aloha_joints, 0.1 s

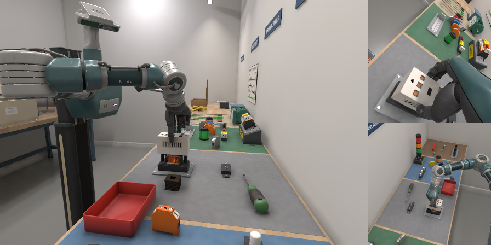R joints 97 57 -95 103 124 -69 -58, 472 -127 122, -1 0 -100, -13 99 0, 53, tips 15 12 124, 24 80 126, 7 80 125, -10 42 56, -22 42 51. Torso joints 595. Base. Camera 713 -770 302, -30 94 -19, 95 30 0
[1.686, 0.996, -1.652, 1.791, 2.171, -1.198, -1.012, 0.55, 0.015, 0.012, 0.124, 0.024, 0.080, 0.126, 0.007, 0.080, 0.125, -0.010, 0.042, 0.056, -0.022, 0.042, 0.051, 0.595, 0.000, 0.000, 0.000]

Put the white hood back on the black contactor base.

[1.668, 0.999, -1.681, 1.798, 2.160, -1.161, -1.033, 0.39, 0.016, 0.033, 0.121, 0.023, 0.069, 0.124, 0.006, 0.070, 0.123, -0.011, 0.042, 0.056, -0.021, 0.042, 0.051, 0.595, 0.000, 0.000, 0.000]
